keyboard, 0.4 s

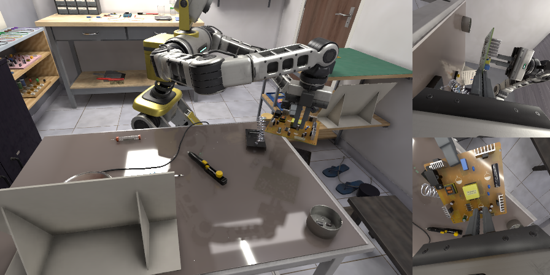R 292 354 601, 0 100 0, 89 0 -45, 8. L 316 391 713, -33 0 -94, 0 -100 0, 1. Base. Camera 1242, 2 57 82, 100 -3 0

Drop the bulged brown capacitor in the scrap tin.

R> r25 w1 x8 L> x1
